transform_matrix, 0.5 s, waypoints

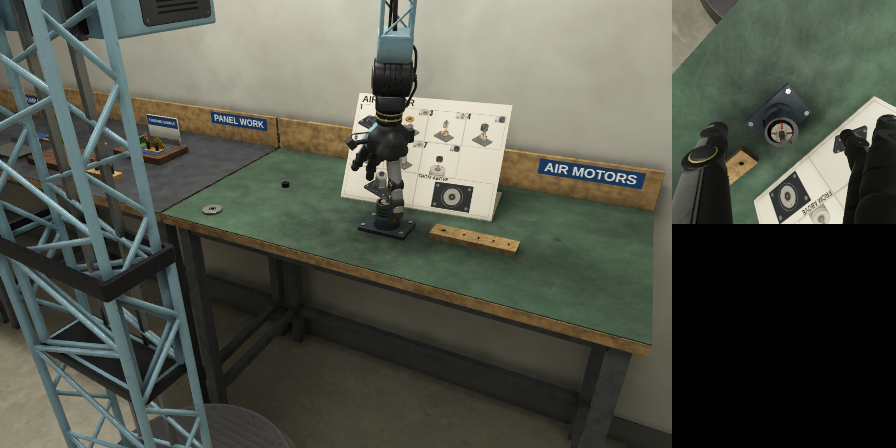R 525 -260 109, 7 9 -99, 64 76 11, 152, tips 0 -90 178, 30 120 161, 0 89 179, -30 124 157. Camera -506 -778 625, 75 47 -47, 53 -85 -2
matrix: -0.762 0.644 0.068 0.525 0.648 0.756 0.091 -0.260 0.007 0.114 -0.993 0.109; gripper: 0.152; thumb: 0.000 -0.090 0.178; index: 0.030 0.120 0.161; middle: 0.000 0.089 0.179; ring: -0.030 0.124 0.157

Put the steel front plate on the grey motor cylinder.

matrix: -0.762 0.644 0.068 0.522 0.648 0.756 0.091 -0.251 0.007 0.114 -0.993 0.136; gripper: 0.132; thumb: 0.000 -0.078 0.176; index: 0.030 0.124 0.157; middle: 0.000 0.075 0.178; ring: -0.030 0.125 0.157
